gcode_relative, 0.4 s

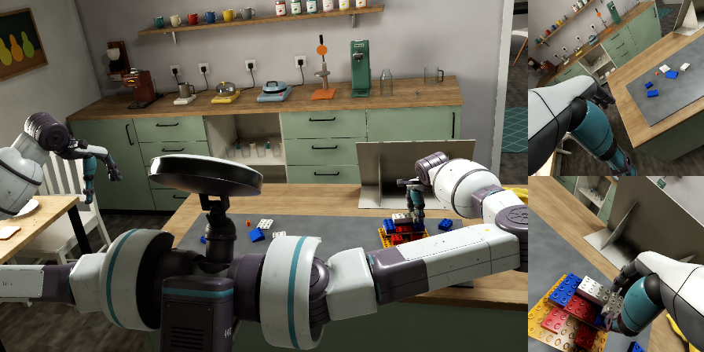R 779 -434 90, 1 -2 -100, 97 23 1, 43, tips 21 27 153, 33 90 155, 9 90 154. L 361 459 395, 0 0 -100, -100 1 0, 119, tips 21 14 152, 30 -130 154, 6 -130 154. Base. Camera -707 -433 962, 85 31 -42, 28 -95 -13

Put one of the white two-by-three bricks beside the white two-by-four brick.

T1 G91 G1 X0.1 Y0.1 Z-8.3 A0.0 B0.0 C0.0 S26.6
T1 M100 (thumb) 0.8 15.7 -5.4
T1 M100 (index) -0.2 -8.6 -2.3
T1 M100 (middle) -1.1 -8.7 -3.4
